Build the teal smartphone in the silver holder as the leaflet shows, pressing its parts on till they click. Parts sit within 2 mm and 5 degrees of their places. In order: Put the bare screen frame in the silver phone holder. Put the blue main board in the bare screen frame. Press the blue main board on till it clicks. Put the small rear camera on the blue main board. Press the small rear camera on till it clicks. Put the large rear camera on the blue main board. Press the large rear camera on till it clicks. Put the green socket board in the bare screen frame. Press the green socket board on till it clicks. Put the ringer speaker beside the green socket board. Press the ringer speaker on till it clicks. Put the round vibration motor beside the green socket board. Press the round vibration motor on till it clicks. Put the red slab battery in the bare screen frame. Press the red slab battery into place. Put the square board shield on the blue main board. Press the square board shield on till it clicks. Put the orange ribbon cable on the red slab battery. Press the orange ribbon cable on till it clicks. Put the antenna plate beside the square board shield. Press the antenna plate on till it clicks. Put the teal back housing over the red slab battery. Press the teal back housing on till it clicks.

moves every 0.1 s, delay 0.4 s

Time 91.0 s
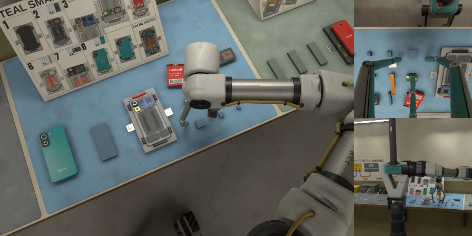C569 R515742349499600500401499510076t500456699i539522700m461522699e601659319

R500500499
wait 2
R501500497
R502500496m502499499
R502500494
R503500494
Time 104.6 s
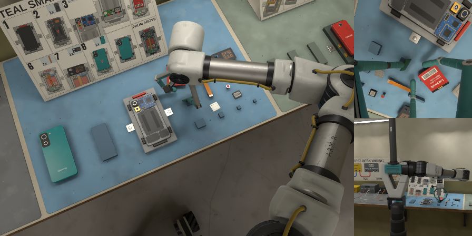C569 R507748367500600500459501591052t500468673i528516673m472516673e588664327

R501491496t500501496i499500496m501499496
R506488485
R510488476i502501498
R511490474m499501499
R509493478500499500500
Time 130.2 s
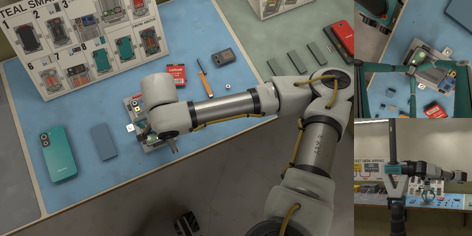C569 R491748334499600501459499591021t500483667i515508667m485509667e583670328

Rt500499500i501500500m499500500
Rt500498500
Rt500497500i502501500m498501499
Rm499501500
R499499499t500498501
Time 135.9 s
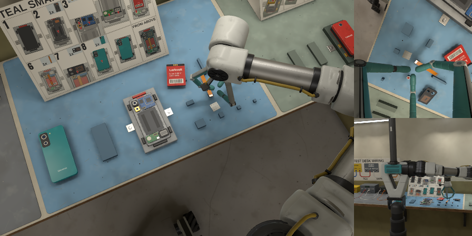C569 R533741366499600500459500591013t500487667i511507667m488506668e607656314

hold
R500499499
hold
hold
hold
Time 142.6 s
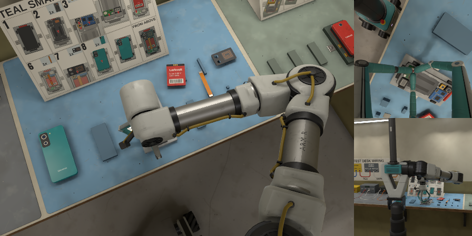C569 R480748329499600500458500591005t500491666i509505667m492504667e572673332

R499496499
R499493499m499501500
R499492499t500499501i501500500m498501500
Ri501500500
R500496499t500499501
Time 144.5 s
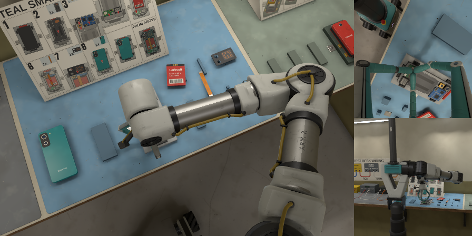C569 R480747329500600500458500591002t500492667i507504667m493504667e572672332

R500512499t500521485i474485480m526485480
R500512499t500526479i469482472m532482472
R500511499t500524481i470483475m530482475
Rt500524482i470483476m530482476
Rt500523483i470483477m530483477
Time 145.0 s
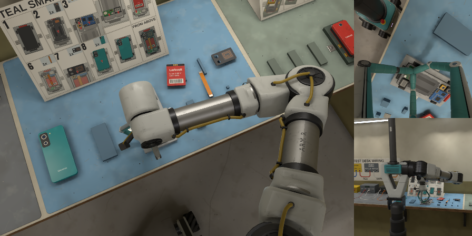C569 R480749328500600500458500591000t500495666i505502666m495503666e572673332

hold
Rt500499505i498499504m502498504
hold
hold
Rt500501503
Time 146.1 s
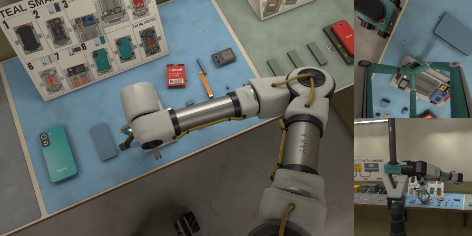C569 R480749329499600501458499591000t500496665i505503665m496503666e572674332

R513464541500497502500t500496504i506504504m494504504e519474499
R516477555500495503500t500501502i501501502m498501502e522478496
R519488561500495503500t500496500i503502500m496502500
R519493564500494504500t500485507i513507507m487507507
R520495566500495504500t500482522i516509522m484509522
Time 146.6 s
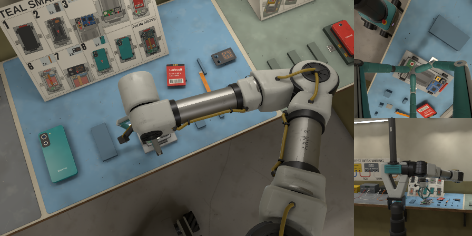C569 R481739331500600500458500591025t500479666i516509666m485509666e573669333

R520495567501495504500t500487529i511506528m489506528
R519496564501495504500t500489520i509505520m492505519
R518496560501495503500t500484509i514508510m486508510
R515498549501495503500i512507504
R510501534t500491501m491505502
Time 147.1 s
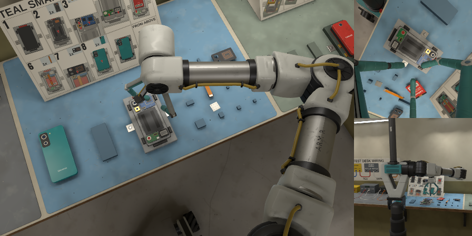C569 R488733356495600499451498587054t500467678i529516677m471517678e580662332

R506502519
R502502508
hold
R500499500501500500500
R500499499
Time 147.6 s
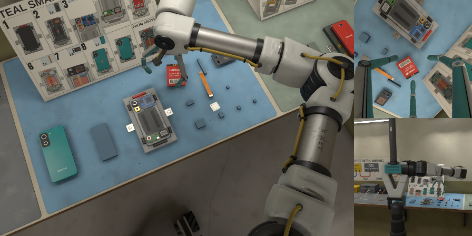C569 R494733380490599498446496584096t500445699i547527699m453527699e580661332

hold
hold
hold
hold
hold
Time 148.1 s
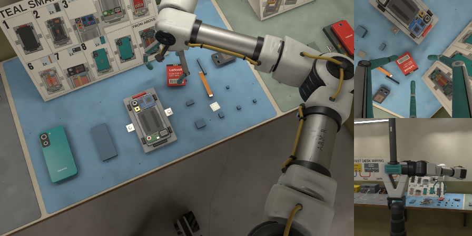C569 R495733382490599499446495584097t500445699i547527700m452527699e579661332

R499504498
R498509497
R496519496e498505500
R495524496
R496523497
R497517498
R499509499
hold
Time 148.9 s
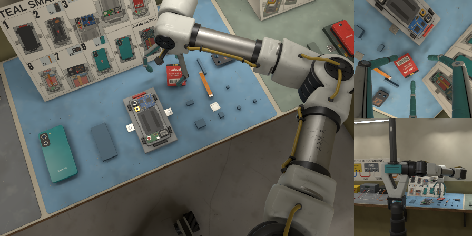C569 R494738381490599499445495584097t500445699i547527700m452527699e579662332

hold
hold
Rt500505500i496498500m505497500
hold
Rt500505500i496498500
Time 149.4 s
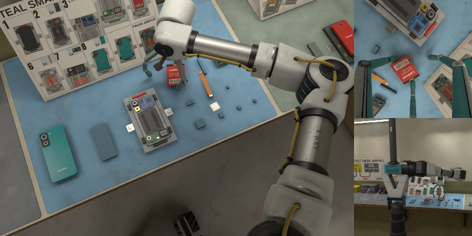C569 R493743381490599499446495584097t500445699i547527700m452527699e578665332

Rt500505500i496498500m504498500
Ri495497500m506497500
hold
Rt500505500i495497500m507494500
Rt500506500
Rm505494500
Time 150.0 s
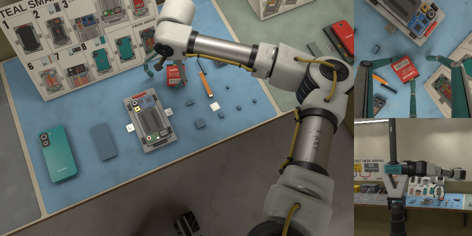C569 R494744381490599499446495584086t500451699i542524700m457525699e578665332

R499499498
hold
hold
R499495499
R499491498
R498483495t500504499i501500499m504493499
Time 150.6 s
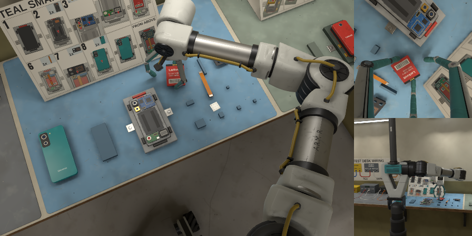C569 R493744381490599499446495584080t500452700i537521700m458526700e578665332

R496479490500498500500
R488481474500494500500t500504500i501501500
R481487458500489499500
R475493444500485499500t500505500i499500500m505494499
R472497438500483500500
R471498435500483500500e494503502
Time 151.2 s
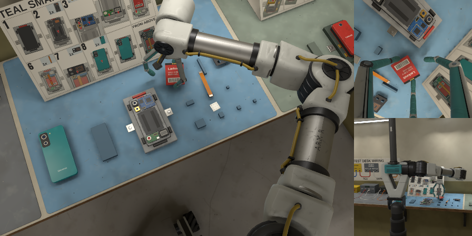C569 R493739379489599499445495583081t500452699i537521699m458525700e579663332

R471499435500483500500e492503503
R472499439499484500500
R475500447499486500500
R483504464
R491508480
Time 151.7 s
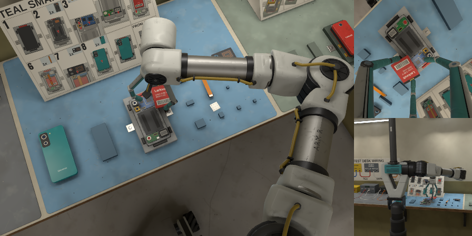C569 R483737357490600498429495570080t500452700i537521699m458525699e578664332

R497507491
hold
hold
hold
hold
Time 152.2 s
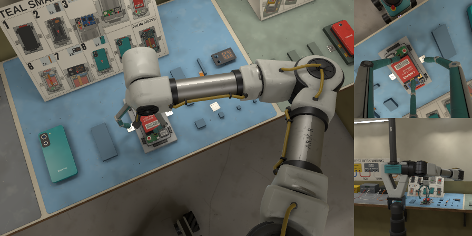C569 R476739340491600496419495559080t500452700i537521699m458525699e573666334

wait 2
R501498500498499506500
R503497500496499511500
R506497501493499516500
R507497501492500519500
R506498502491500520500
R506498502492500519500
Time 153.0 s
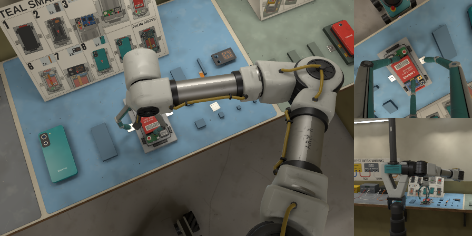C569 R475739340490599495419494558080t500452700i537521699m458525699e574667333

R504499502495500513500
R502500501
R501500500
R501501499500500501500
R502501499
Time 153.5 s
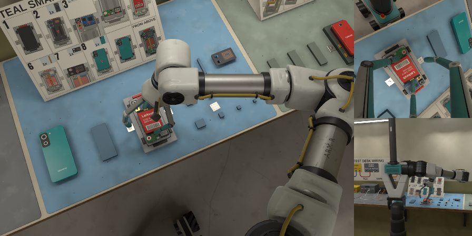C569 R476738340466593484422481559080t500452699i537521699m458525699e589667326

hold
R501500500
Rt500502500i501500500m503495500
Rt500501500m501498500
Rt500499500i500500501m499500500
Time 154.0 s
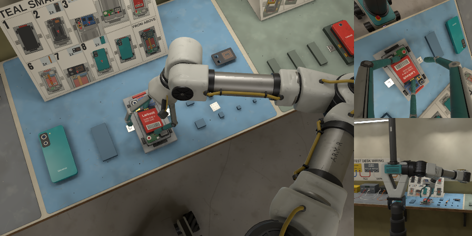C569 R477738340460590482423478560080t500452699i537521699m458526699e592667324

Rt500499500i501501501m499501500
Rt500498500i502501501m498501500
Rt500497500i503502500m498501500
Rt500494500i506503500m495501500
Rt500493500i507504500m494501500
Rt500493500m494501500
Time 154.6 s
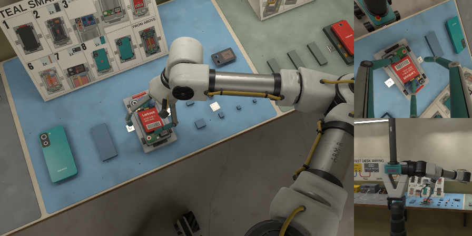C569 R477738341460590482423478560082t500452699i538522700m457527699e592667323

Rt500494500m494501500
R501501498
R501499498t500494501m494500501
R501498498
R501495498
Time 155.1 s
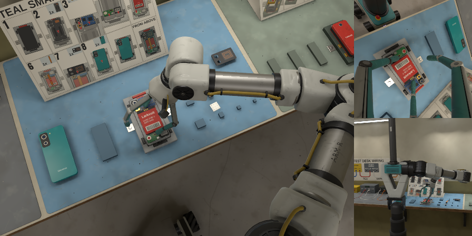C569 R477738341460590482423477560093t500448699i545526700m454528699e593667323

R501494499
hold
R500496499m503500500
Rt500503499m506499499
Rt500505499
hold
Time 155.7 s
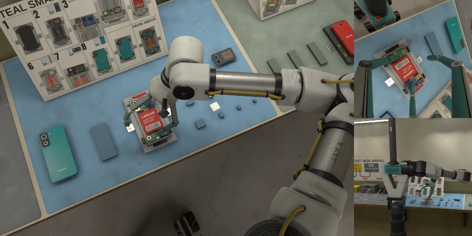C569 R477737341460590482423478560099t500443700i545526700m448528700e593666323

Rt500502500
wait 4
R500499499500499499500t500506500i495497499m505497500
R499499500501497497500t500511498i491495498m510494500
R499498501502494495500t500512493i490494493m511494495
R498498501503490492500t500511484i491495484m510494484
R499498502503488490500t500505499i494497499m506497500
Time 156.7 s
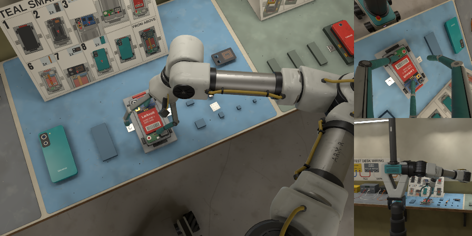C569 R477736341460590482423478560093t500447699i545526700m454527699e593666323

R499498503503487489500t500501496i500500496m500500496
R499498503503486489500t500501499i499499499m501499499
R499498503502486489500t500504494i495497494m505497493e474494515
R499498503502485489500t500500497i500500497m500500496
R499498503501485489500t500502499i498499499m502499499
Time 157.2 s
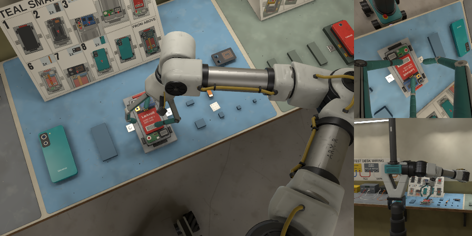C569 R478736342468593481416482552061t500463688i532518688m468519689e588666327

R498499503501485489500t500498497i502502497m497501496
R499499503500486489500t500502499i498499499m502499499
R498499503500486489500i498499499
R499500503499486489500t500499500i502501499m499501499
R499508502499488491500
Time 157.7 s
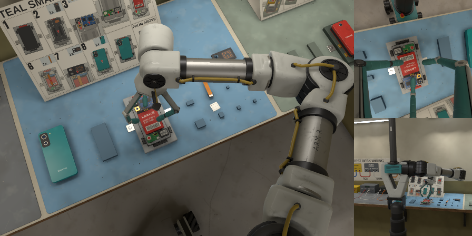C569 R479736343487597479406494533057t500465686i530517686m470517687e576664333

R499514501499491493500t500498499
R500517500
R500514499500497498500
R500508498
R500503496
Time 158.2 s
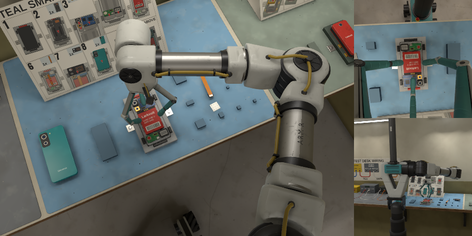C569 R480737345505597478401509514058t500464684i531518684m470517684e564664337

R501501494
R502500494
hold
hold
hold
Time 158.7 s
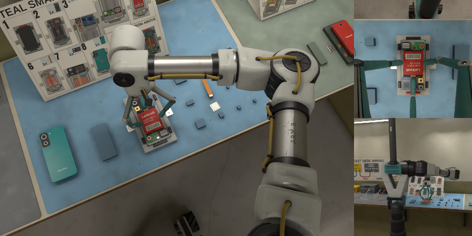C569 R480743345510597478401512509060t500464683i532519683m469518684e561666337

hold
R499493499
R499488500501500500500t500503493i497498493m502499493
R500488498505500502500t500502498i498498500m502499500
R501494496510500504500t500503499i496497499m504498499
R502503493514500506500t500502493i499499494m501499494
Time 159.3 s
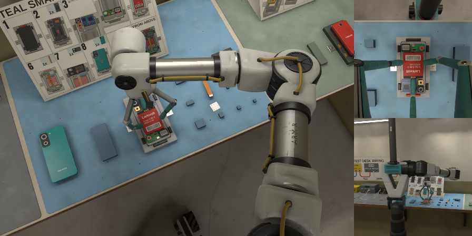C569 R481743344510597478401512509060t500464683i532519683m469518683e562666337

R503510492516500507500t500503497i497498496m503498496
R502512492514500507500i499500499m501499499
R502509493510500505500t500499500i501501500m499501500
R500505495t500501497i498499498m501499498
hold
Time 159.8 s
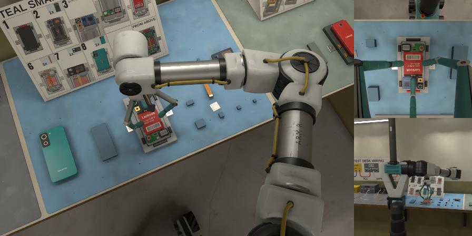C569 R481741344507599486401508510050t500468679i527515679m473516680e566665336

Rt500500495i501500495m499500495
R500499499501500500500t500500499i500500499m500500499
R500499499t500501499i499500499m501500499
Rt500499499i501501498m499501498
Rt500499498
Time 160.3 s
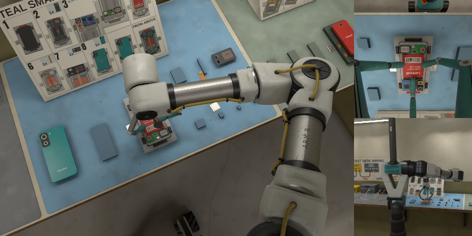C569 R481745343500600499401500510047t500470674i526515676m474515676e572668334

Ri502501497m499501497
hold
hold
hold
R499500499t500505497i496497497m504497497
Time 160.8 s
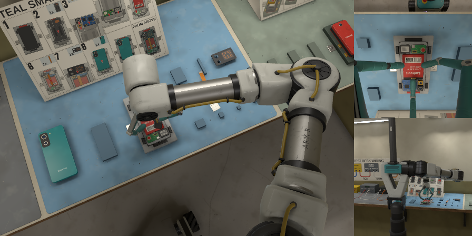C569 R481745343500600500401500510049t500469671i526515671m473515671e572668333

R499501498t500510497
R499503498t500504498i496498498
R499505498t500503500i496498500m504498500
R499505498t500502500i496498500m504498500
R499505498t500503499i497499499m503499499
R500505499t500511494i489494494m511494494
R500507499t500503499i497498499m503498499e502500500
R500509499t500507497i492495497m508495497
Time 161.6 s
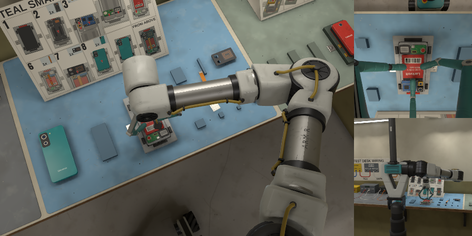C569 R481746343500600500401500510038t500475668i522513667m478513667e572668333

R499510499t500494504i505503504m495503504
R499510499
R500510498t500493504
R501511498t500493505i505503503m495503503
Rt500492505
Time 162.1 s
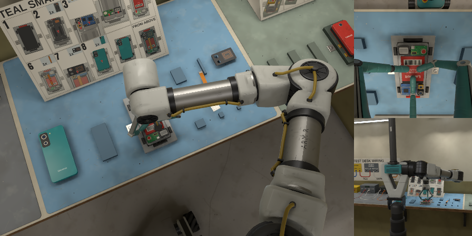C569 R481749342500600500401500510020t500483665i514508665m486508665e572669333

R501511498t500491506i506504504m495503504
Rt500490507i506504505m494504504
Rt500489507i507504505
Rt500488508i507504506m494504505
Rt500488508i507505506m494504505
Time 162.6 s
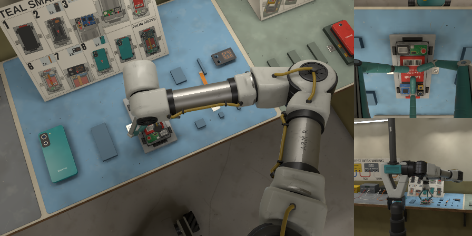C569 R481749343499600501401499510022t500484664i515509665m484509665e572669333

Rt500487508i507505506m494504505
R503509498t500487509m494504505
R503503498i507506506
R508493499499498500500t500487508m495504505
R516482501499495500500
R530478505500490500500
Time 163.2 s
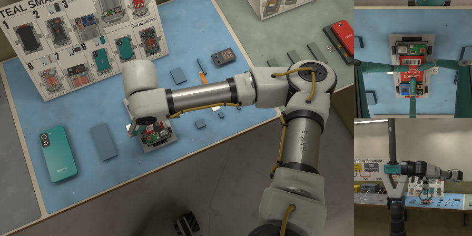C569 R480749343500600501401499510027t500482665i518509666m482510666e571669334

R545481509500484500500t500500499i497497498m503498498
R557488512500479500500t500508495i495496496m504497496
R564495514500477500500t500509495m504497496
R566498515500476500500i497498498
R567499516500476500500e550480467
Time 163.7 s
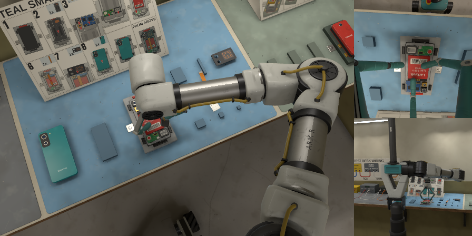C569 R486744344500600500400500503045t500469673i524515672m477514671e576667333

R565499516500477500500
R561498515500478500500
R550500511500482499500
R535502508501487499500
R521504504501492499500
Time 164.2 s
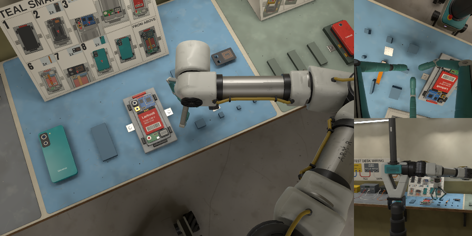C569 R512743351499600500404499471031t500478668i519511668m481511667e597660322

hold
hold
hold
R499499499500500500500
hold
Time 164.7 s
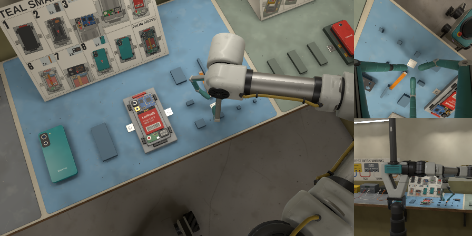C569 R529744356500600500412500452031t500478668i519511668m481511667e608655313

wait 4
R499503498
R499508498
R498517497
R498522497
R498521497
R499515498
R500509498
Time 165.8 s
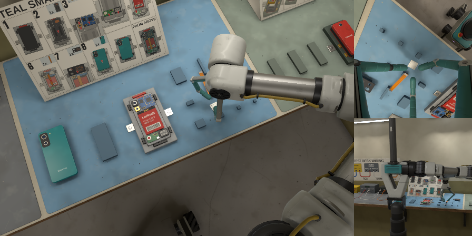C569 R530745356500600500413500451031t500478668i519511668m481511667e609655312

hold
hold
R499499499
hold
hold
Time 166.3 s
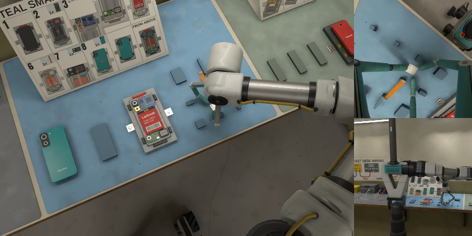C569 R529753355500600500413500451031t500478668i519511668m481511667e608658313

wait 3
R500500499500500499500
R500501499t500503500i497498500m502499501
Rt500505500i496497500m504498501
Rt500505500i496498500m504498500
Rt500502499i498499499m502499499
Rt500503498i496498497m504498497
Rt500502498
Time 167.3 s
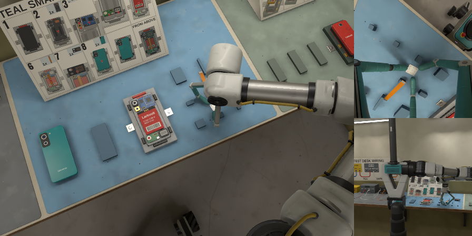C569 R529753356500600500413500451030t500479668i518510668m481511667e607658313

R499500498i496498498
hold
hold
R499496499
R499492499
R499487499
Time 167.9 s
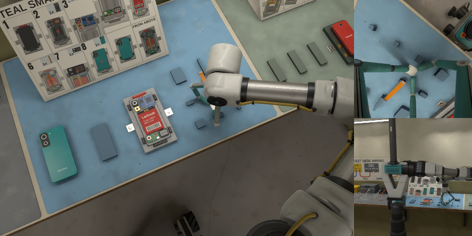C569 R529754355500600500413500451024t500483666i516509667m483509667e607658313

R497483499
R487479500
R473478501
R455483503500501500500e473504525
R441490504500502500500e462508532
R433495505e454511535
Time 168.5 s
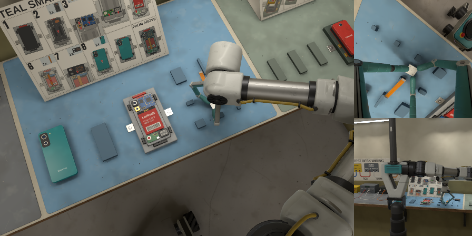C569 R529751355500600500413500451023t500482666i516508667m483509667e608657313

R429497505501502501500e448513534
R429498505501502501500e446513531
R429498505501502501500e444512528
R433499504e446511524
R441500503501501501500e452509519
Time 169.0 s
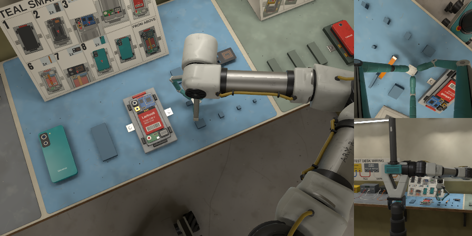C569 R512745357500600500412500452023t500482666i516508667m483509667e596659323

R460504501501501501500
R478508500
R492508499
hold
hold
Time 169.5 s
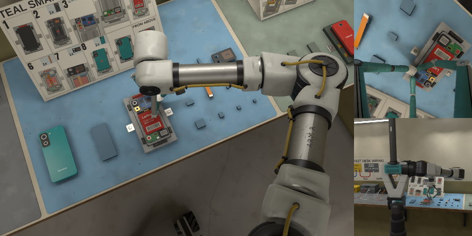C569 R484745359499600500411500454023t500482666i516508667m483509667e572664334

hold
hold
hold
hold
hold
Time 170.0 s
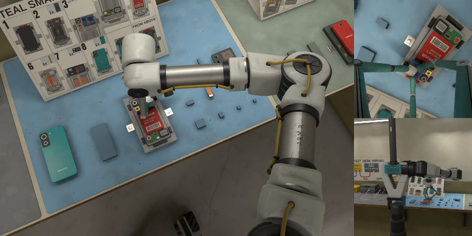C569 R478748359499600501411499455023t500482666i516508667m483509667e568666336

R499499499500501500500
R499500499
R499501499
R499502498
hold
Ri497499498m502498499
Rt500501500i499500500m501499500
Rt500499500i501500500m499500500
